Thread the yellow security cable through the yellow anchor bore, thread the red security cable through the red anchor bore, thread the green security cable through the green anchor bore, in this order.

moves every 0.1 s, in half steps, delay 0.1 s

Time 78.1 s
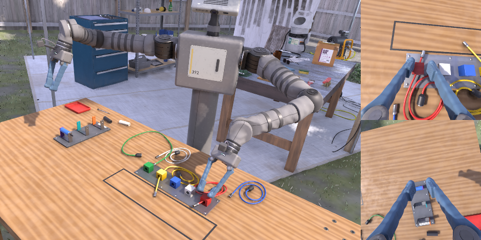C526 R374613534473591468423500564026e398577635 L538665442458580458430501571030e637592509

L460522467524520478500
L476544482514512486500
L489554494
L496546499501502498470
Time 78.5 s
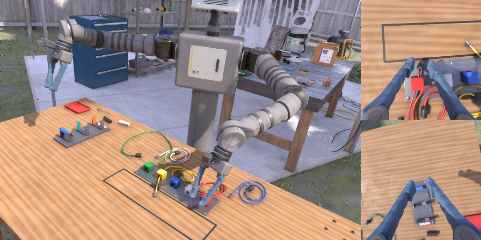C526 R374613534473591468423500564026e398577635 L533670438464588470437500578030e622592505

L500528500
hold
hold
hold
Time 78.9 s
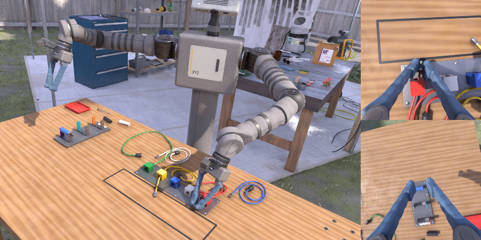C526 R374613534473591468423500564026e398577635 L533674438463588471437500578008e621594505

hold
L498500499
L485498490500498500500
L471498479500496500500
L459498468500494500500
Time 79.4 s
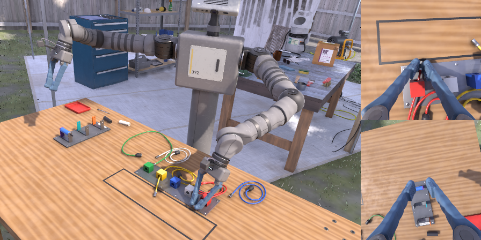C526 R374613534473591468423500564026e398577635 L531674436463588470436500577008e619594505

L453498463500494500500
L451500459498494499500
L451502456498494499500
L454506459498494499500
